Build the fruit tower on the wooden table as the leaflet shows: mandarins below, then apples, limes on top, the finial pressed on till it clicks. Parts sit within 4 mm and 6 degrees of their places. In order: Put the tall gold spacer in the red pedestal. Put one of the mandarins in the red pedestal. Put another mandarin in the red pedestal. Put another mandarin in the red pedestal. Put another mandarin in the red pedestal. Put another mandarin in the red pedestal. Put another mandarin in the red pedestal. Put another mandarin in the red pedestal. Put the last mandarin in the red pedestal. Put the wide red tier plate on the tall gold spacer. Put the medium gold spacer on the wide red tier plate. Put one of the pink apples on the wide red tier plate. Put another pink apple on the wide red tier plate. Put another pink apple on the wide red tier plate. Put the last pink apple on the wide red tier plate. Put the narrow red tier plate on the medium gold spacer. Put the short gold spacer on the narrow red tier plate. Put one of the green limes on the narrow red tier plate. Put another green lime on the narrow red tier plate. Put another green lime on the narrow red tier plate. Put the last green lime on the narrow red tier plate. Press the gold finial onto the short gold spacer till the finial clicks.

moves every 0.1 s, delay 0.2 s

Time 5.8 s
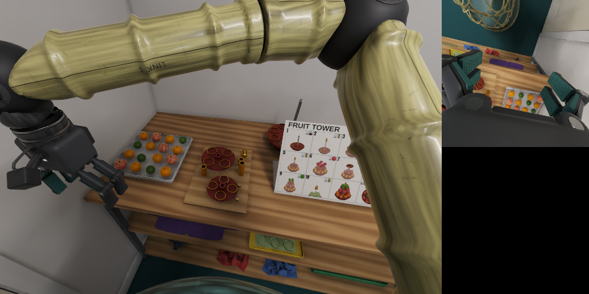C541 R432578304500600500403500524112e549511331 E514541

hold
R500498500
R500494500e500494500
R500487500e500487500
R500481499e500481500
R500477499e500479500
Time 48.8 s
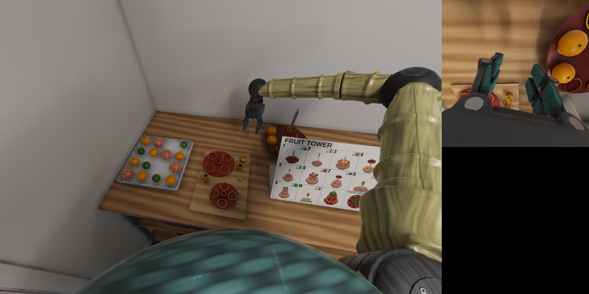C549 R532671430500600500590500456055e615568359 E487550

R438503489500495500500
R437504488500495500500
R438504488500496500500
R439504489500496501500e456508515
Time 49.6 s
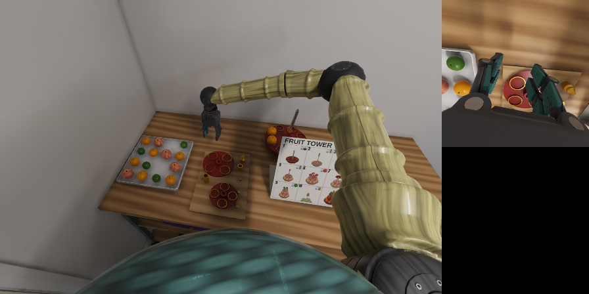C549 R478674420500600500595500468055e576572374 E487550

R438504488501496501500
R439503489500496501500
R439503489500496500500
R438504488501496500500
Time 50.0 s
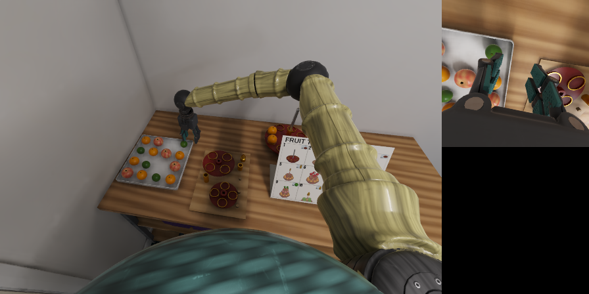C550 R451675415500600500597500474055e553573376 E487550

R437504488501496501500
R439504489501495501500
R442504490501495501500
R452503492501497500500
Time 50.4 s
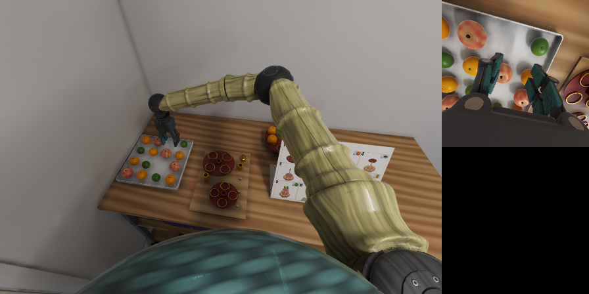C549 R425677410500600500598500480055e529578374 E487550

R466502493500498500500
R482501496
R494500499
hold
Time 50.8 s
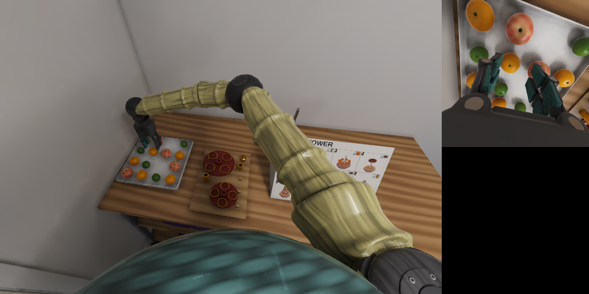C549 R407678407501600499599499485055e514581371 E487550

hold
hold
hold
R500504500
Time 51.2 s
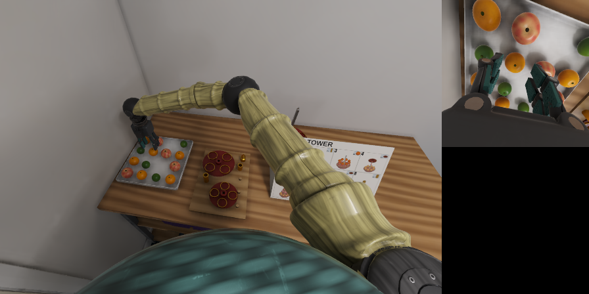C549 R406678407500600500599500485055e513581371 E487550

R500509500
R499517500
R499522500
R500523500
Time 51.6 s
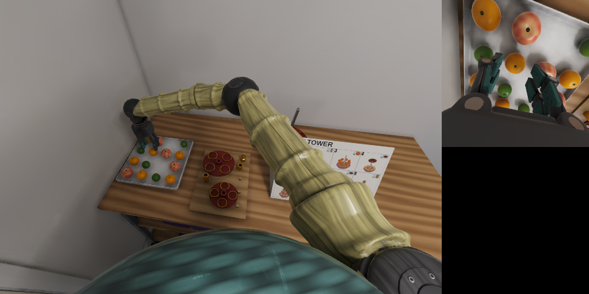C549 R405681407500600500599500485055e512583370 E487550

R500518501
R500512500
R500507499501500500487
hold
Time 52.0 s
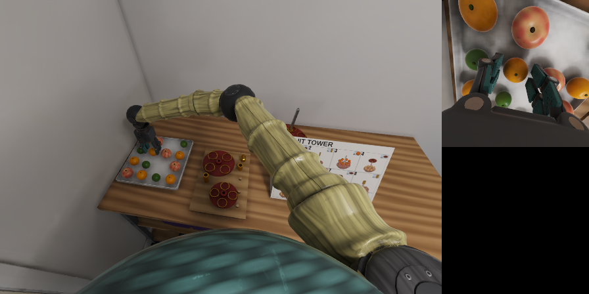C549 R405690407500600499599500485055e511589369 E487550

hold
hold
R500499500
R500493500500500500495
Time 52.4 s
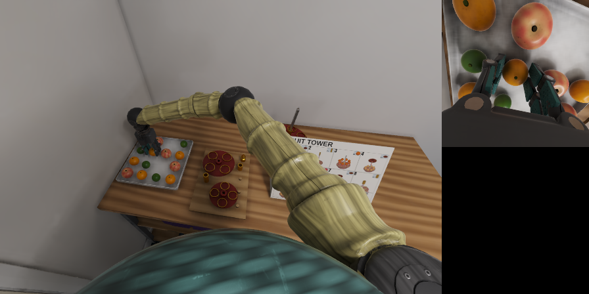C549 R405691407500600500599500485045e511589369 E487550

R500486500
R502475501
R506467501500501500500
R518467504500506500500
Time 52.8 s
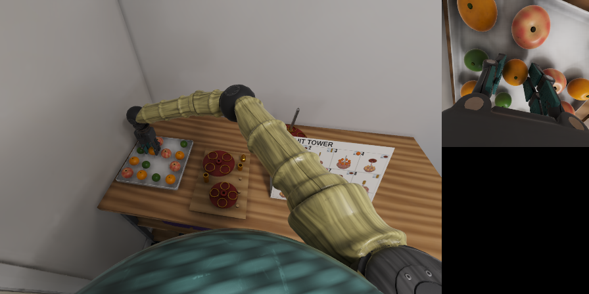C549 R405687407500600500599500485045e512585370 E487550

R531474506499510500500
R546480510499515500500
R556485513499518500500
R560487513499519500500
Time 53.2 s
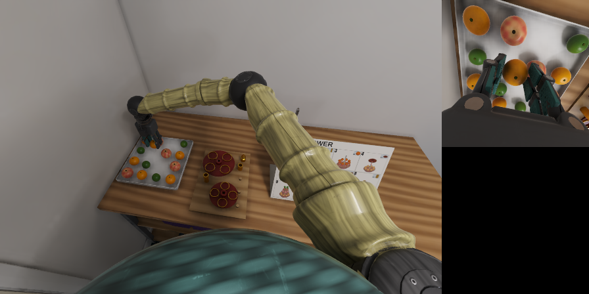C549 R415674409500600501597500474045e526575374 E487550

R560488513499519500500
R560488513499519500500
R561489513499520499500e553490500
R560491513499520499500
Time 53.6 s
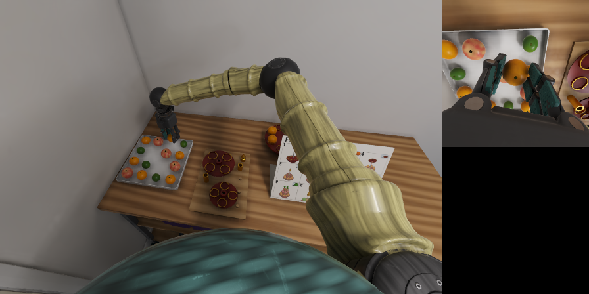C549 R440668415499600501586501449045e550568376 E487550

R560495513499519499500
R561497513500519500500
R561498514500520500500
R561499513499520500500
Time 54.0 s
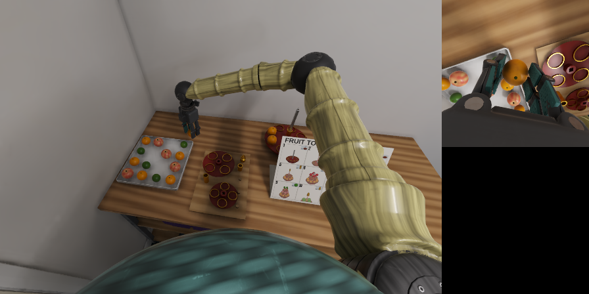C549 R466666420500600500567500426045e572565374 E487550

R561500513499519499500
R560500513500518499500e543499487
R559499513500518499500e543501485
R561500513500515500500
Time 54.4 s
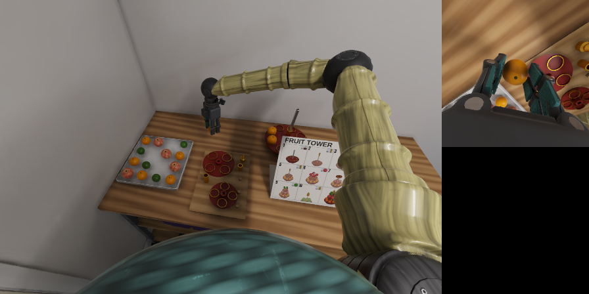C550 R492666426500600500543500410045e592563369 E487550

R560499513500510500500
R560500513500506499500
R560500513
R560499513
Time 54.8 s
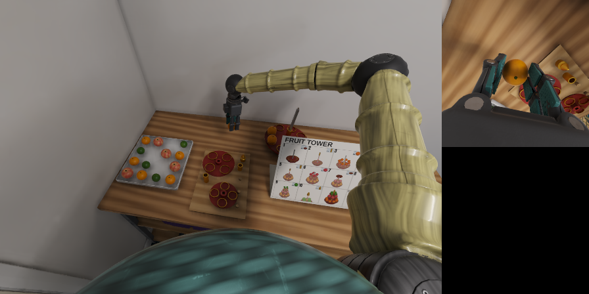C550 R518665432499600500525500403045e609563362 E487550

R560499513500500500500
R561499513e531506481
R560500513
R560500513
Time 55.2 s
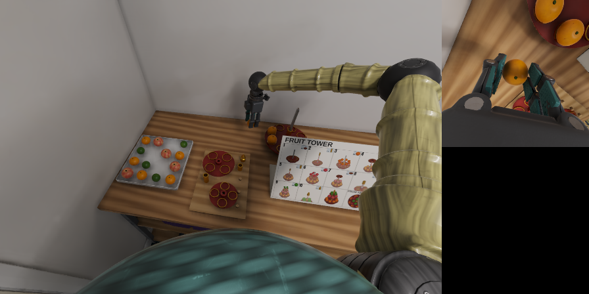C549 R545665438499600500524500403045e622564354 E487550

R558500512
R554502511
R546507510
R531515507
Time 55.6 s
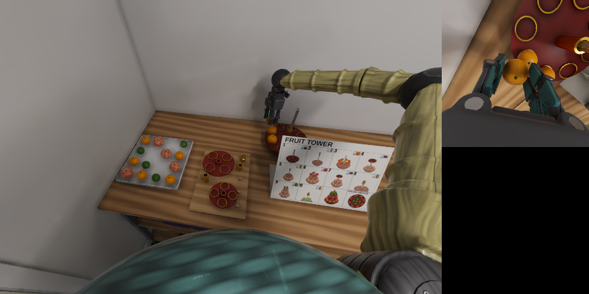C550 R571665444499600500524500403045e631565348 E487550

R516521503
R505519501
R501513500
R499506499
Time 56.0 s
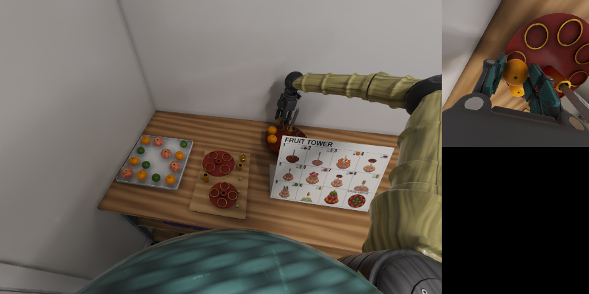C550 R582673446499600500524500403045e632569347 E487550

hold
hold
hold
hold
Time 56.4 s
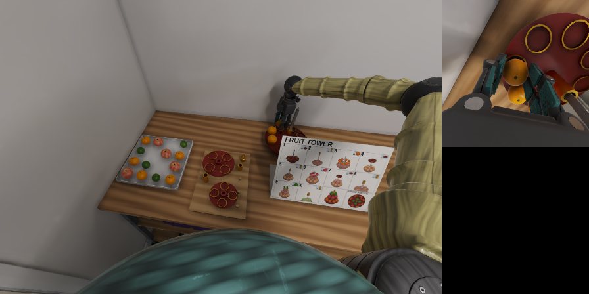C550 R582675447500600500524500403045e632569348 E487550

hold
R498498499
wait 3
R500502500
R501505500
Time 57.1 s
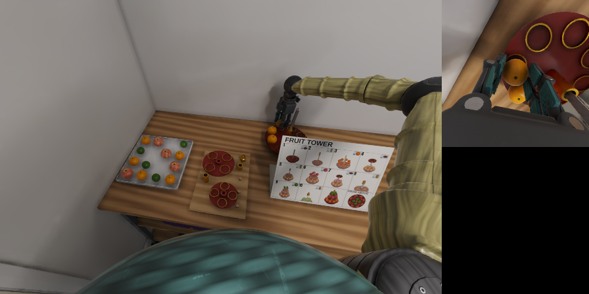C550 R582675446500600500524500403045e632569348 E487550

R501507500
R500508500
R500507499
R500504499500500500510
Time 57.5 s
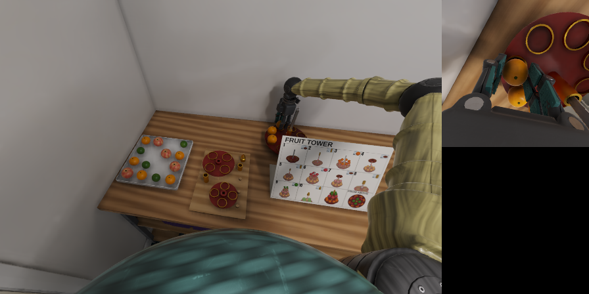C550 R583678447500600500524500403045e631571348 E487550

hold
R499500500
hold
R499499500
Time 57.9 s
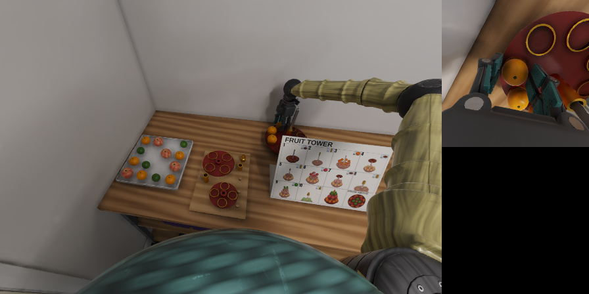C549 R583679447500600500524500403055e631571348 E487550

R500493499
R499485499
R494476497500499500500e505493496
R487472495500498500500
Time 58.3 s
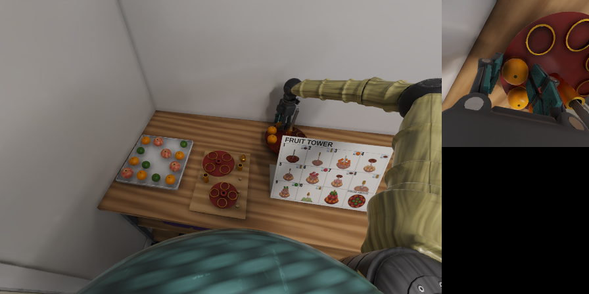C550 R583677447500600500524500403055e632570348 E487550

R473478489500495500500
R457488483500492500500
R446497478500490499500
R441501476499490500500
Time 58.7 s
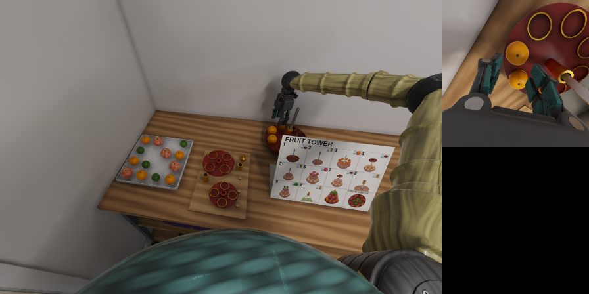C549 R572667442499600501530501405055e632565347 E487550

R440503475499489500500e483501513
R441504475500489500500
R440504475500489500500
R439503475500489501500
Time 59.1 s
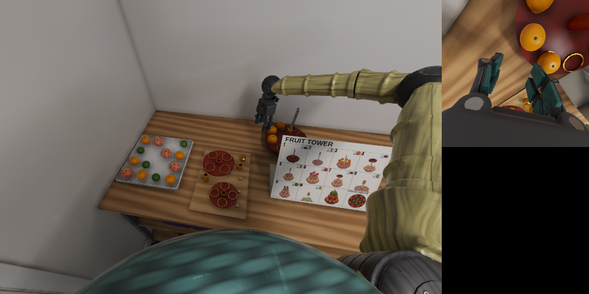C549 R547669432500600500545500411055e625565353 E487550

R440502475500489501500
R440503475499489500500
R440503475499489500500e467502518
R439504475500489501500e467506517
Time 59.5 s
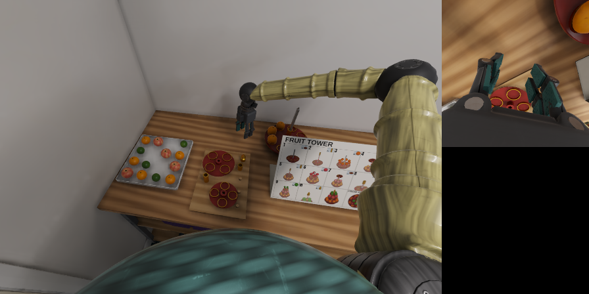C549 R521670421500600500559500420055e612563360 E487550

R440504475500489501500
R441503476500489500500
R439503475500489500500
R439503475500489501500
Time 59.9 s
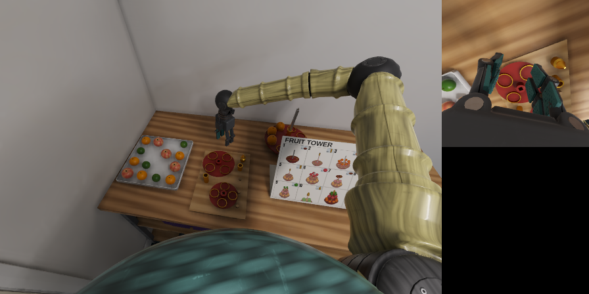C549 R495673410500600500572500431055e596565368 E487550

R440503475500489501500e455507513
R441503475500489500500
R442503475500489500500
R440503475500489501500
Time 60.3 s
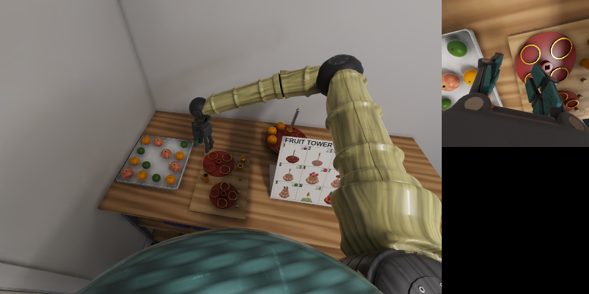C549 R469675399500600500582500443055e576568374 E487550

R440503475500489501500
R440504475500489500500e448508503
R441503476500489500500
R440503475500489501500
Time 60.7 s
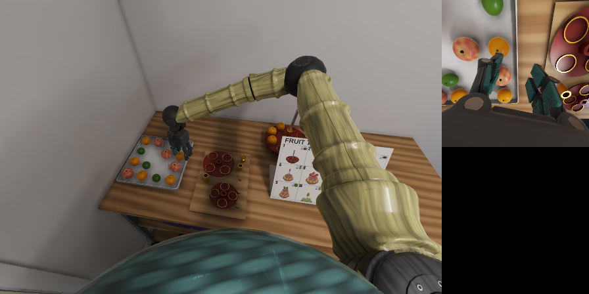C549 R444676388500600500591500458055e553569376 E487550

R441502476501489501500
R442504474500489500500
R442503475500489500500e447513490
R447503478500490501500
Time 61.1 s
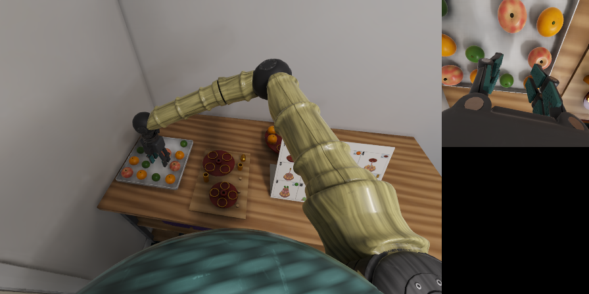C549 R418676378500600500596499474055e529572375 E487550

R460502483501493501500
R475502489501496501500
R489500495
R497500499
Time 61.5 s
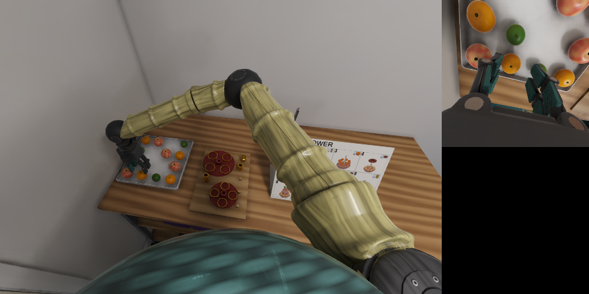C549 R401678370500600500599500484055e513576371 E487550

hold
hold
R500500500500499500500
hold
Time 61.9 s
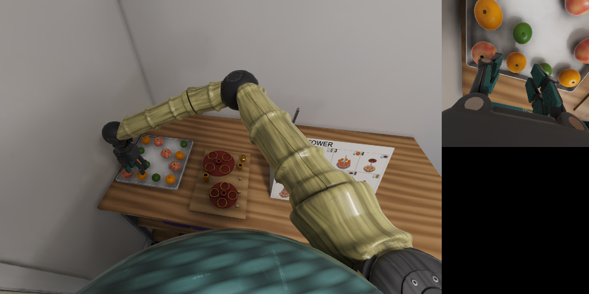C549 R400678370500600500599500485055e512577370 E487550

R500502500
R501506501
R500513501
R500520501
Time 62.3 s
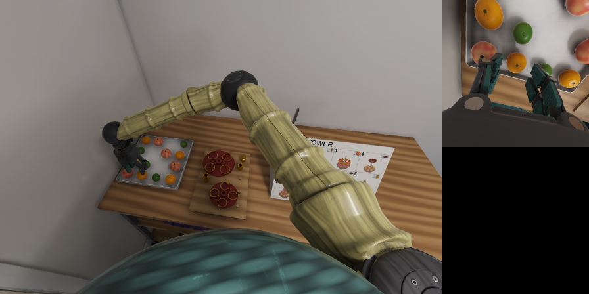C549 R400679370500600500599500486055e512577370 E487550

R500522500
R500520500
R500515499
R500510499
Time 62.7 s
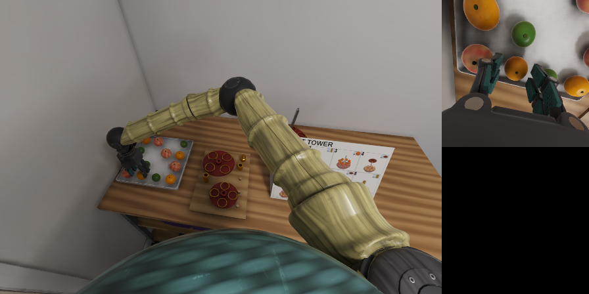C549 R400688370500600500599500485055e510583369 E487550

R500505500500500500487
hold
hold
hold
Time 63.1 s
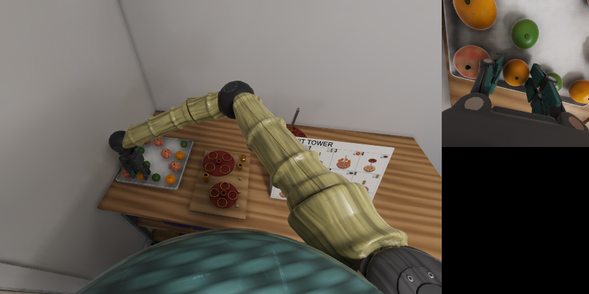C549 R400691370500600500599500486046e510584369 E487550

R500496499
R500490499500500500496
R501480500
R503470501500501500500
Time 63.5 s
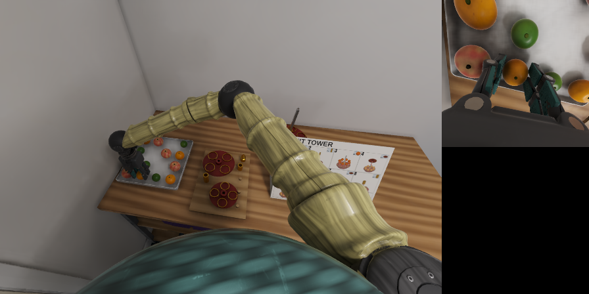C549 R400689370500600500599500485045e510583369 E487550

R512468502500504500500
R525473505500508500500
R540482508500512500500
R553489511499515499500
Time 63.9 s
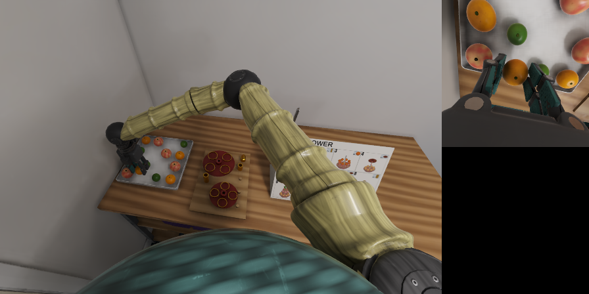C549 R405677371499600501598501480045e518574372 E487550

R559494512499517499500e555491509
R561495512499518500500
R562496511499518500500
R562494512499518499500
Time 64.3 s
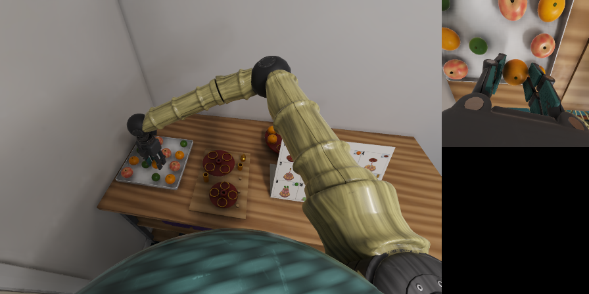C550 R429671376499600501590501457045e541567376 E487550

R562496511499518499500
R561495512500518499500e558492496
R562496512500518499500
R562496512500518499500
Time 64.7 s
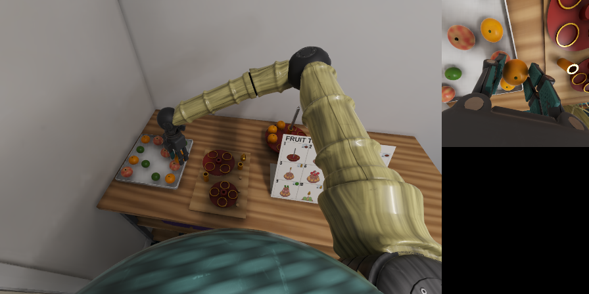C550 R456670381499600500575501434045e566564375 E487550

R562497511499518499500
R560494511499518500500
R560494512500518500500e556496481
R562495512500518499500e554498479
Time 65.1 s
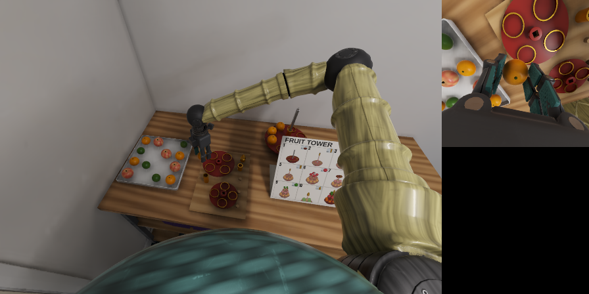C550 R482670386499600500555500417045e590561370 E487550

R561495511500517499500e551498477
R560494511500516499500e549497475
R560495511499513499500
R561494512500509500500
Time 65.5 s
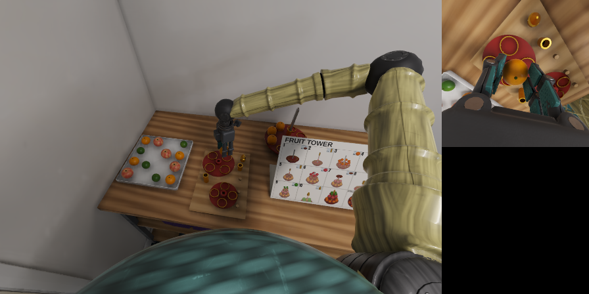C550 R508667391500600500532501405045e613560360 E487550

R561496511500505500500
R561496510
R561497510e540503467
R561498509e538506466
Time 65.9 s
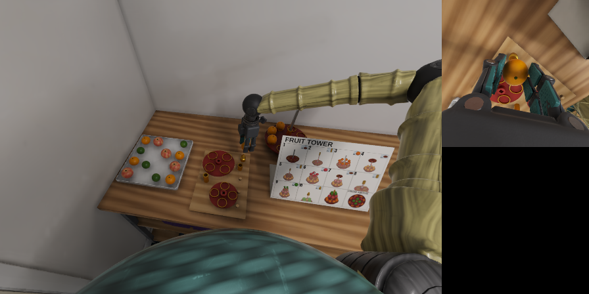C549 R534665396499600500523500403045e633559346 E487550

R561499507e536507465
R561499507
R561499508
R561500508
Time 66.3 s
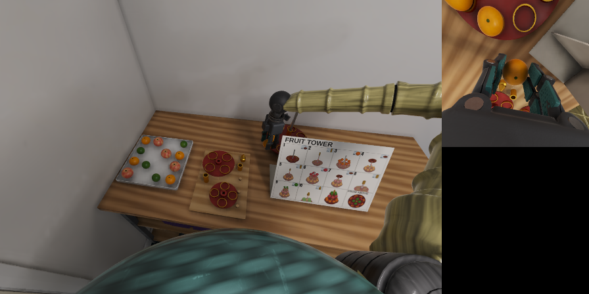C549 R561665400499600500523500403045e649562331 E487550

R557502506
R552504506
R540510505
R523519503
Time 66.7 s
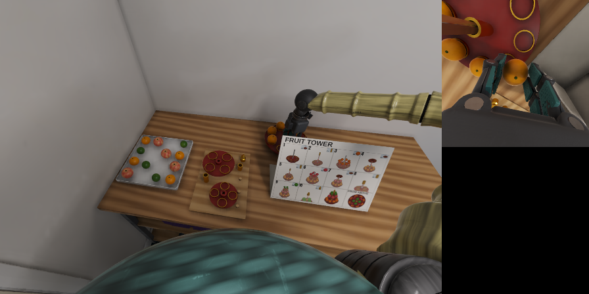C549 R586666403499600500523500403045e659564318 E487550

R510521501
R502516500
R500509499e499506502
R499504499
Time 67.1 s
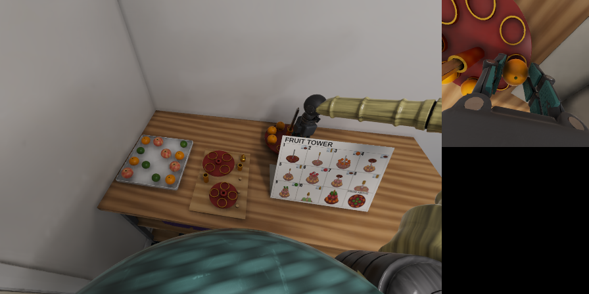C550 R593674404500600500523500403045e660566317 E487550

hold
hold
hold
R499501499
R499504499
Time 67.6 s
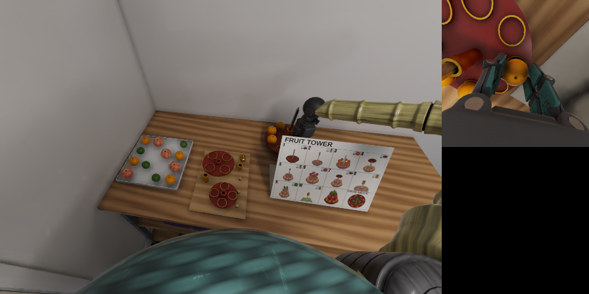C550 R593675404500600500523500403045e660568317 E487550

R499507500
R499509500
R499507499
R499503499500500500510
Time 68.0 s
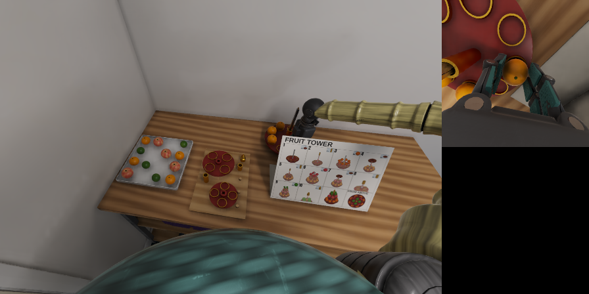C550 R593678404500600500523500403045e659568318 E487550

R499501500
hold
hold
R500498500
